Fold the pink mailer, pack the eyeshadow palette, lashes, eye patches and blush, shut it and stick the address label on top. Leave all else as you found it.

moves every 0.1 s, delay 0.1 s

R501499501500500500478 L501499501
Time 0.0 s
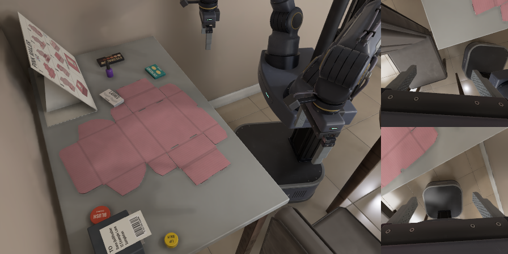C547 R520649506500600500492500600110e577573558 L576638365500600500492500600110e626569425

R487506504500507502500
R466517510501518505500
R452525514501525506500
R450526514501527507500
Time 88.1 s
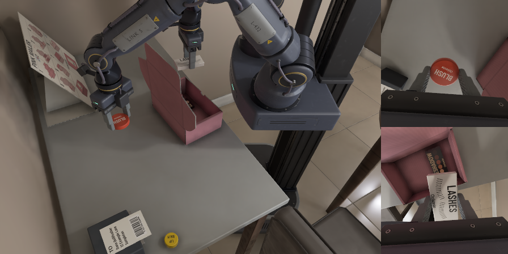C547 R505652461500600501465499594049e525536506 L450650397500600500557500582055e514545395

R504534448499485500500
R503532453499486500500e478530456
R502519472499492501500e487520475
Re496507493
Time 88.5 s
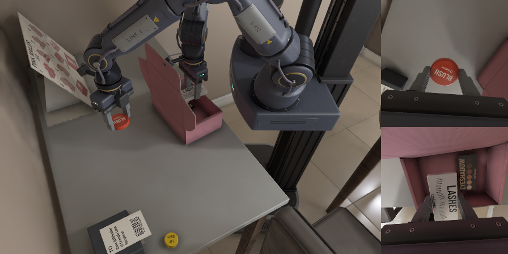C547 R506666440501600500446500584049e516547488 L450650397500600500557500582055e514545394

R500499500
hold
L501499501
hold
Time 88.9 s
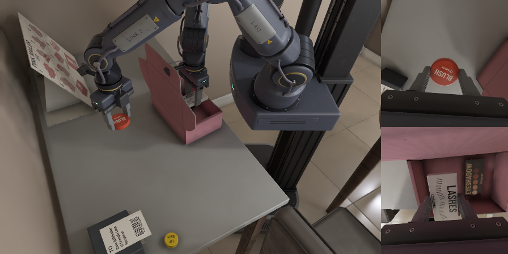C547 R506667439500600500445500584049e516547488 L451650397500600500557500582055e514545394

R500499501
L501500501
hold
hold
hold
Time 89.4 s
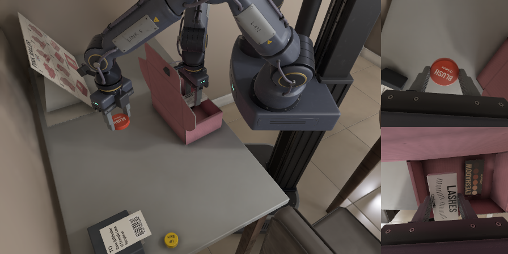C547 R506667439500600500446500584049e516547488 L451650397500600500557500582055e514545395

R500517500
R500535500
R500542501
R500542501500499500500
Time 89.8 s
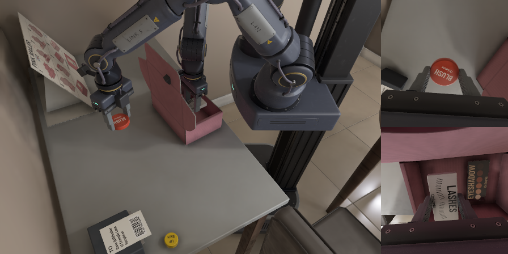C547 R505679439500600500446500584049e512555481 L450650397500600500557500582055e514545394

R501540501
R501538501
R501526501
R501513501500500500517
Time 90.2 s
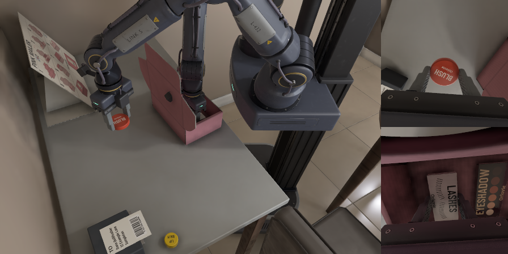C547 R505694439500600500445500583049e510564474 L451650397500600500557500582055e514545395

R501504500
hold
hold
hold
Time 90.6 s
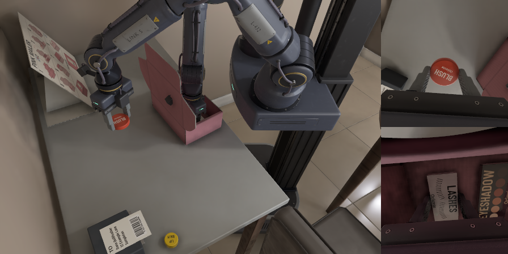C547 R505696439500600500445500583066e509566471 L451650397500600500557500582055e514545395

hold
hold
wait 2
R501496501
R501490501
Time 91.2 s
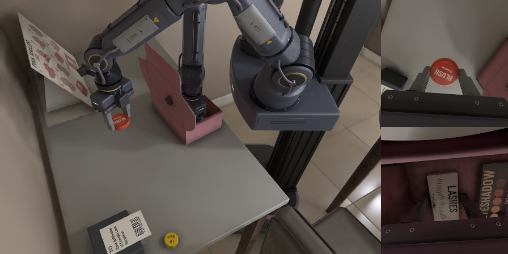C547 R505696439500600500445500583066e509566472 L451650397500600500557500582055e514545395

R501473501
R501456502500500500522
R500449504
R498448507500501500500e509469535
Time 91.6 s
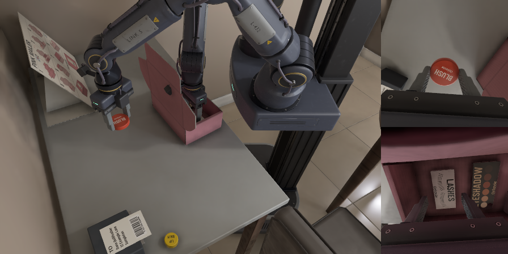C547 R505682439500600500445500583066e511558477 L451650397500600500557500582055e514545394

R493451517500507500500e510471540
R489455529500514500500e513473543
R484462540500518500500
R481468547500520500500
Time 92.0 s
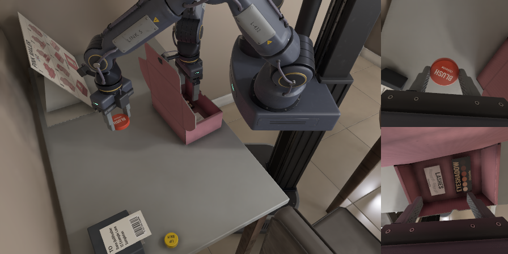C547 R501661449500600499457500590088e517544495 L451650397500600500557500582055e514545394

R480471550500522499500
R480474550500522499500
R479479552501523500500
R478485553501524500500
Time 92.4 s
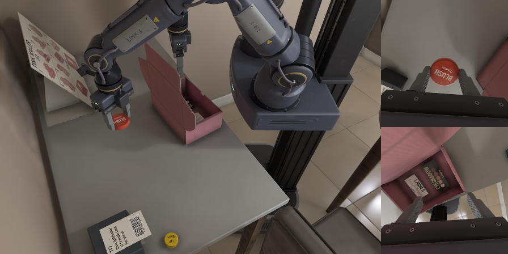C547 R492649471500600499490501599088e525536514 L451650397500600500557500582055e514545394

R477494554500524500500
R477503555500524500500
R477513554501525500500
R478522552501524500500
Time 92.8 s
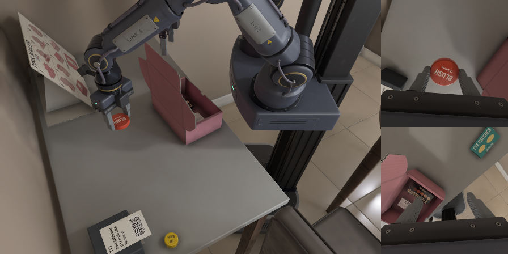C547 R482648495500600499527501596088e530535525 L451650397500600500557500582055e514545394

R480529549500523500500
R481532546500522501500
R481535545501521501500
R482535543501520500500
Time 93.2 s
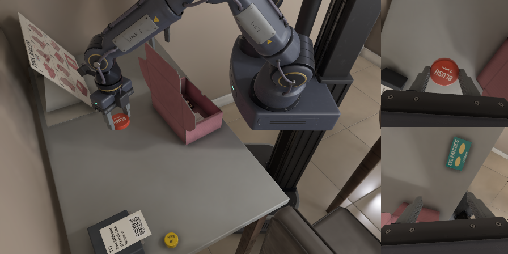C547 R473661516500600499559500581088e522541530 L450650397500600500557500582055e514545394

R482536545500522500500e475530517
R483533542500520501500e479529518
R490520526500512501500
R497505507
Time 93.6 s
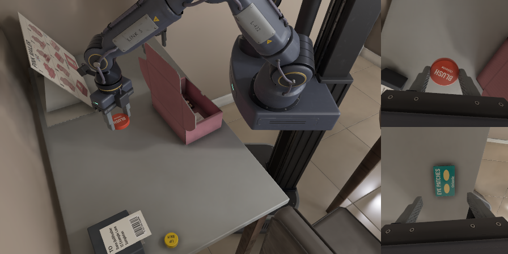C547 R465677535501600499580500560088e512553537 L450650398500600500557500582055e514545394

hold
hold
hold
hold
hold
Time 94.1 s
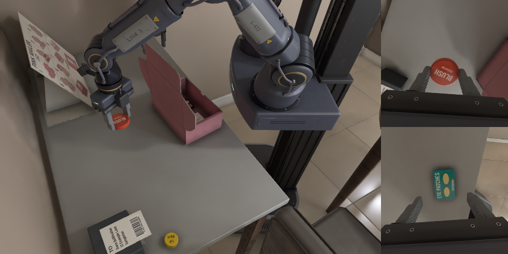C547 R465677535500600500581500559088e511555538 L451650397500600500557500582055e514545394

R502499499
hold
R501499499
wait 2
R501517500500501500500
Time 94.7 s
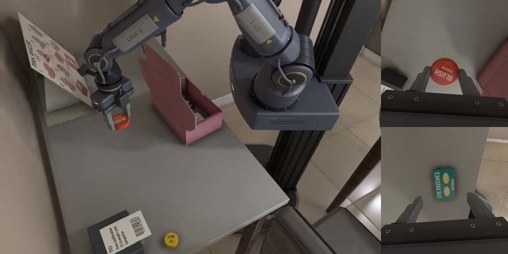C547 R465677535500600500581500559088e511554538 L451650397500600500557500582055e514545395

R500535500
R500543501500501500500
R501539501500501500460
R501526500500501501460
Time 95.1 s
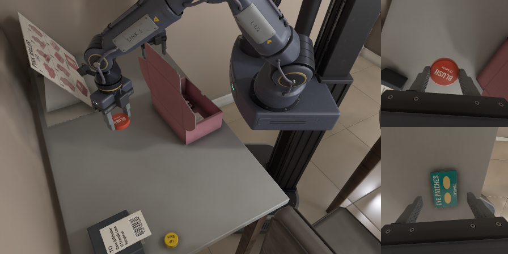C547 R465689535500600499581500558088e505563537 L450650397500600500557500582055e514545394

R501513500500501501460
R501504500
R501500500500500500469
hold
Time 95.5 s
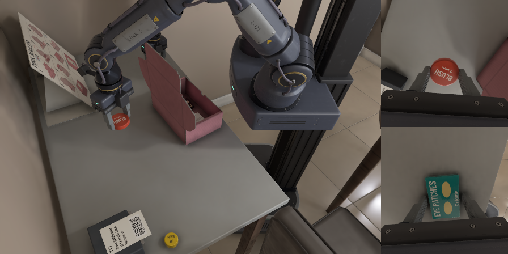C547 R465697535500600499582500557063e501569537 L451650397500600500557500582055e514545394

hold
R501497500
R501491499
R502472495500498500500
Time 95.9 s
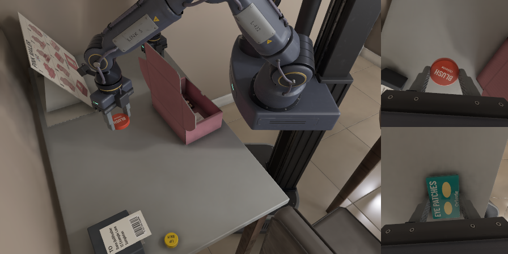C547 R465697535500600499582500557056e501569537 L451650397500600500557500582055e514545394

R505455489500495500500
R510453477500486500500
R514458466501477500500
R516461460501473500500e521472489
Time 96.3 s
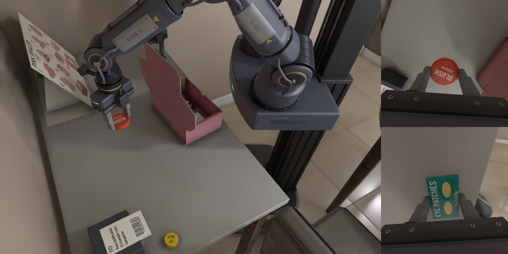C547 R467679528499600500572501570056e511552533 L451650397500600500557500582055e514545394

R517464457500473499500
R518467455500472499500
R518472454500471500500
R519479453500472500500
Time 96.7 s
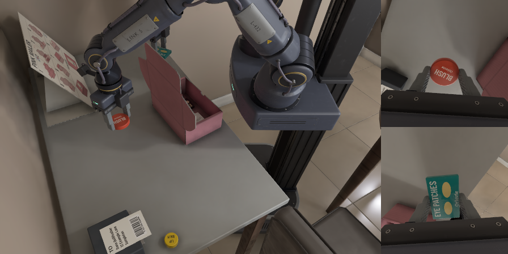C547 R473665511500600500542500591056e518544529 L451650397500600500557500582055e514545394

R519486452500473500500
R519493451500472499500
R519500451499472499500
R520508449499473500500
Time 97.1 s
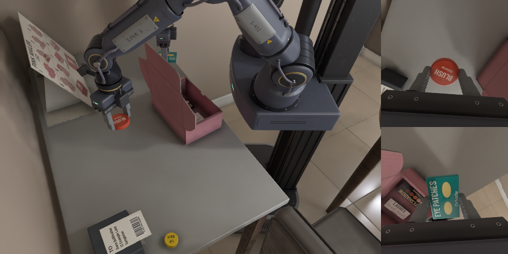C547 R481658490500600501499499600056e521540522 L451650397500600500557500582055e514545395

R520513448500473500500
R521516447500472500500
R520517451499474500500
R512510471499484500500
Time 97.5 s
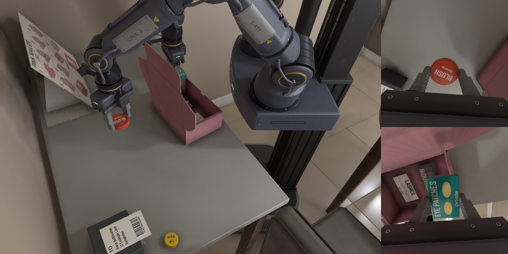C547 R490664466500600501458500591056e515544509 L451650397500600500557500582055e514545395

R504502491
R501499500
hold
hold
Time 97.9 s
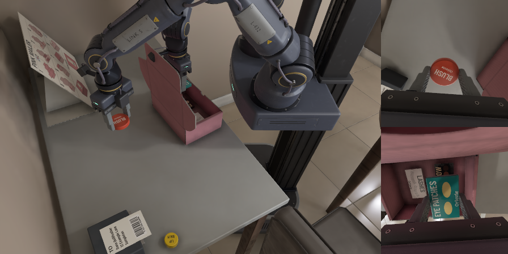C547 R493667459500600500445500584056e513547503 L451650397500600500557500582055e514545394

hold
hold
R501500502
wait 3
R501515501e491510495
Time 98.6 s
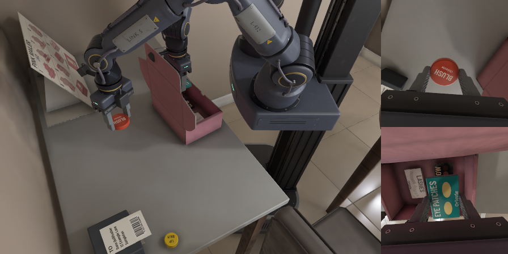C547 R493667459500600500445500584056e513547503 L451650397500600500557500582055e514545394

R501531500e484519487
R500537500e483523482
R500536500e486522481
R501536501e487524480
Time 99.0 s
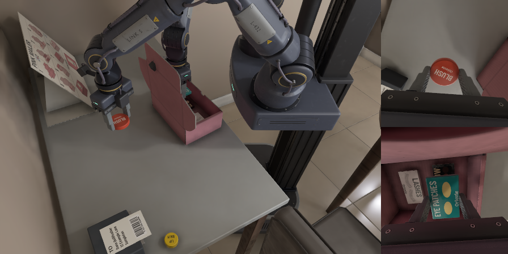C547 R492678459501600500445500584056e508553499 L450650397500600500557500582055e514545395

R501534501e488523481
R501523501500500501500e492516488
R501512501500500501517
R501504500
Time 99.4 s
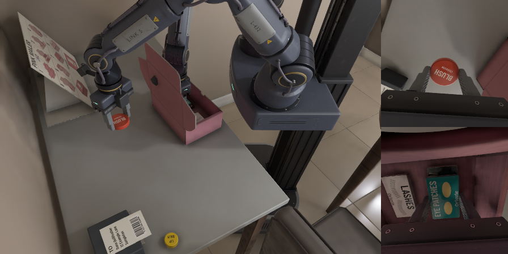C547 R492692459500600500445500584056e503562491 L450650397500600500557500582055e514545395

hold
hold
hold
hold
hold
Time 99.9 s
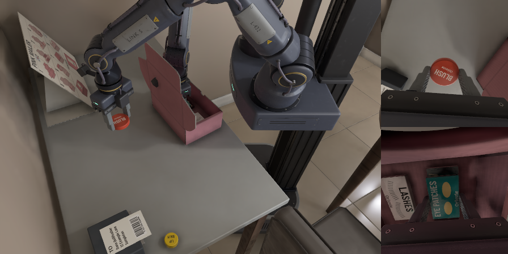C547 R492693459500600500445500584056e503563490 L451650397500600500557500582055e514545394

hold
hold
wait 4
R501496501
R501490501
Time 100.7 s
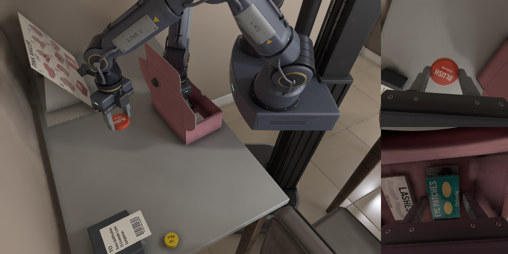C547 R492693459500600500445500584073e503563490 L451650397500600500557500582055e514545394

R501472500
R501453501
R504446505
R508447511
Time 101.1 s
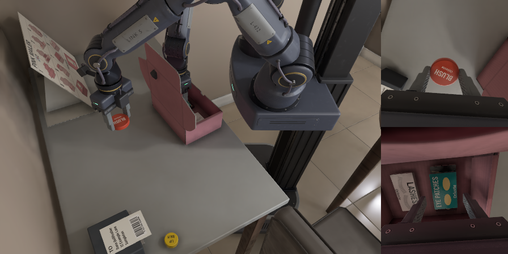C547 R493678459499600500445500584073e509551500 L451650397500600500557500582055e514545394

R514449522
R521452532
R527455538
R529458541
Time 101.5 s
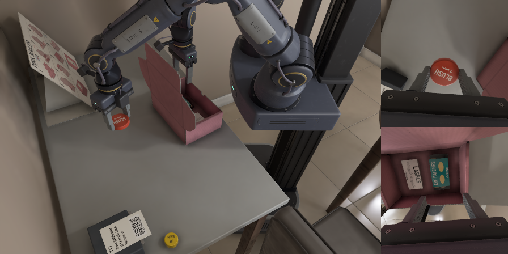C547 R498659467499600500445500584073e521539512 L451650397500600500557500582055e514545394

R530460543
R529461542
R529460542
R527463539
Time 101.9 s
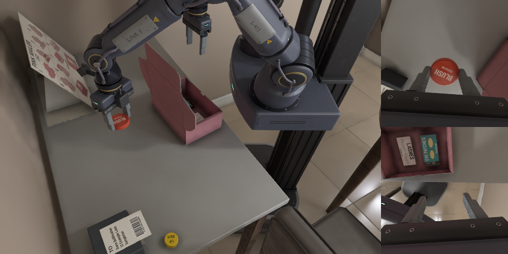C547 R511641486499600499445500584073e546528532 L451650397500600500557500582055e514545394

R518477524
R507493508
hold
hold
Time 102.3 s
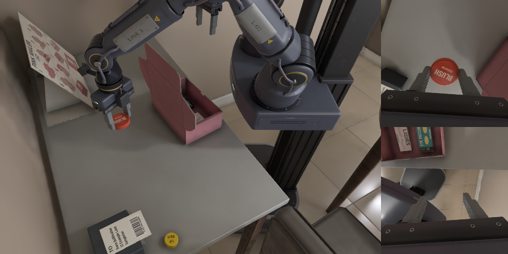C547 R518630496499600500445500584073e567527539 L451650397500600500557500582055e514545395

B500500501
B498498508
B494495521
B489491535
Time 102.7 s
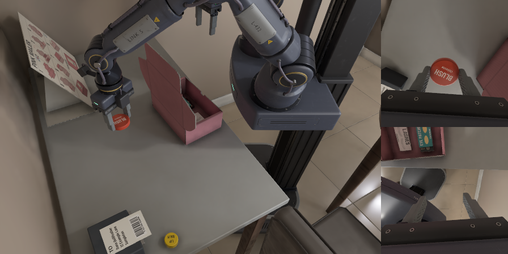C547 R518631496500600500445500583073e566527539 L451650396500600500557500582055e515545394

B485487548
B483484559
B481483566
B480482571
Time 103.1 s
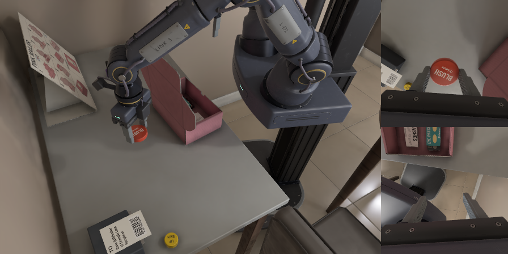C547 R520630491500600500434500575073e561527540 L468650384500600500545500589055e531545390

B480481572
B481482567
L500499501 B482485560
B485488550
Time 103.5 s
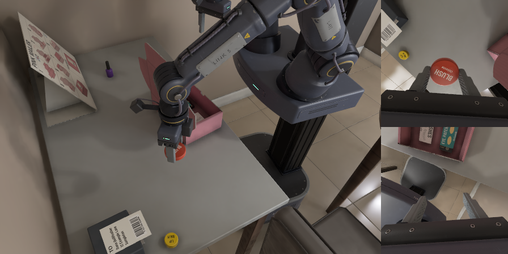C547 R523631485500600500419500559073e553527541 L495650368500600500524500597055e556545388

B489490539
B493493526
hold
hold
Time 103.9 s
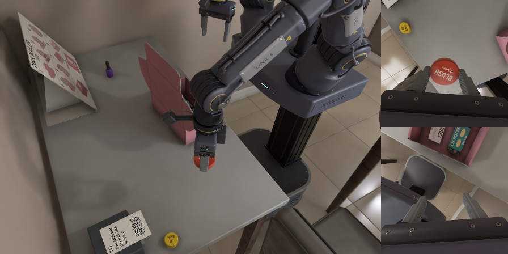C547 R526631481500600500413500549073e548527541 L512650362500600500512500599055e570545389

hold
hold
hold
hold
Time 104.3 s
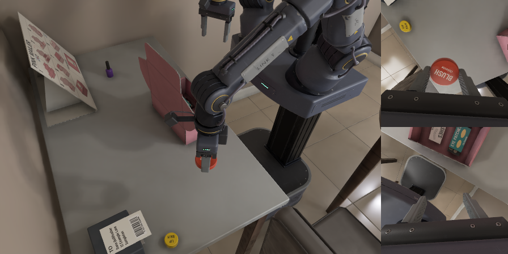C547 R526631481500600500412500548073e548527541 L513650362500600500512500599055e570545389

hold
hold
R501502501 L501502501
R501506501e499507499 L501506501e499507500
R501511501e500513500 L501510500e500513500
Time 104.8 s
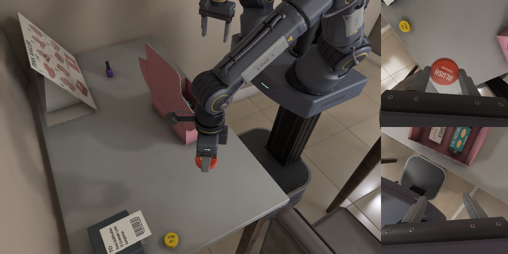C547 R526631481500600500412500548073e548527541 L513651362500600500512500599055e570545389

R501515500e501517500 L501514500e500517500
R501518500e500519499 L501518501e500520500
R501523500e498521498 L501523501e498522499
R501526501e495521497 L500525500e497524499
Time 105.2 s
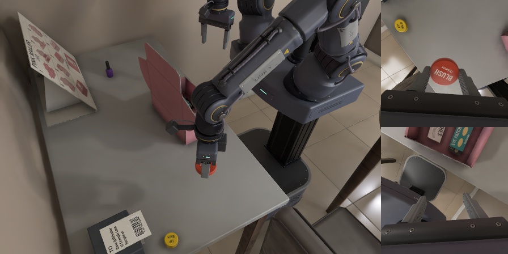C547 R526639481500600500412500548073e548533541 L513659362500600500512500599055e570552389

R501523501e497521498 L500523500e498522499
R500520501e500520500 L501520501e500521500
R501518500e500520500 L501518501e500520500
R501519500e499520500 L501519500e499520500
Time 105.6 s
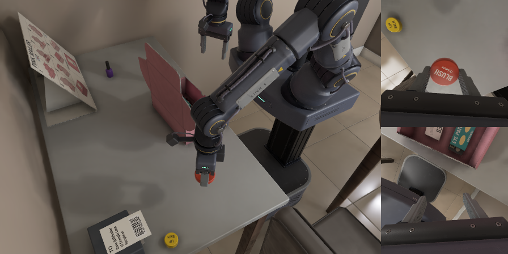C547 R526649481500600500412500548073e547543540 L513669362500600500512500599055e569562389

R500520501e499520499 L500520500e499521500
R501520501e500521500 L500519501e500521500
R501520500e500521500 L501519501e500521500
R501519501e500521500 L501519501e500521500
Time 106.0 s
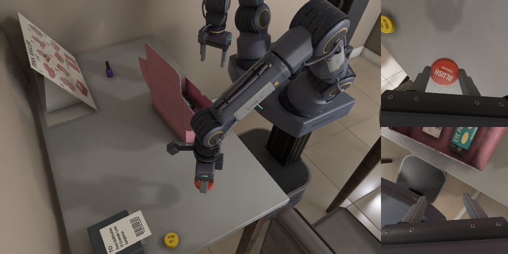C547 R526660481500600500412500548073e547554540 L513679362500600500512500599055e569573389

R501519501e500520500 L501519500e499521500
R501520501e500520500 L501519500e500521500
R501520500e499520499 L500519501e500521499
R500520500e498520499 L501520501e499521499
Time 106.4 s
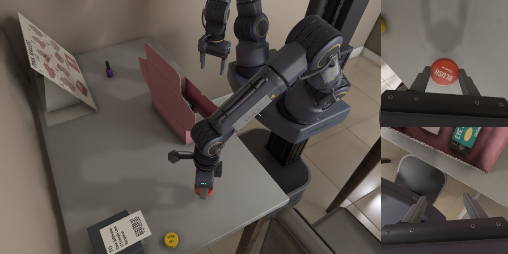C547 R526667481500600500412500548073e548561540 L513687362500600500512500599055e569580389

R500519500e499520500 L501519500e499520500
R501519501e500520500 L501519500e499520500
R501519501e500519499 L500519501e499520500
R501519500e500519499 L501519501e499520500
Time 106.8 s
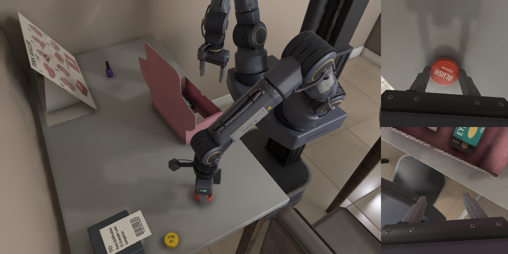C547 R526676481500600500412500548073e547570540 L513696362500600500512500599055e569589389

R501519500e500520500 L501519501e500521500
R500520500e500521500 L501529500e497524498
R499519499e501521501 L501537500e494526498
R499520498e501522501 L502543500e493529497
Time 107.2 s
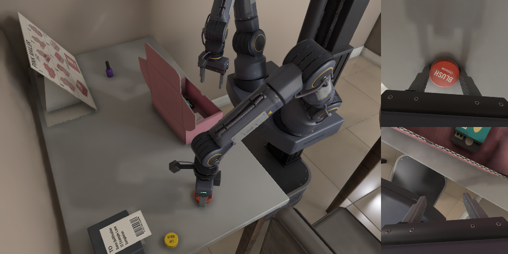C547 R527685482500600499412500548073e547578540 L512698362499600499512501599056e571596390

R498494498e507504506 L499502498500500500500e502502501
Re503488502 Le497491499
R500492499
hold
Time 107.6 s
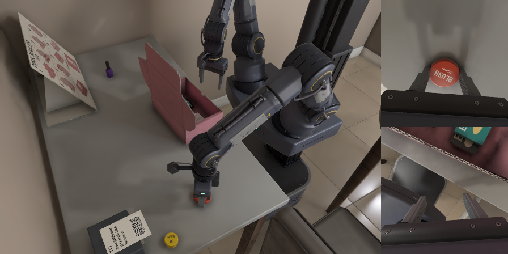C547 R526685481500600500412500548073e548580541 L512698362500600500512500599056e572597390

hold
L504480503
L508458507500499500500
L517449517500496500500
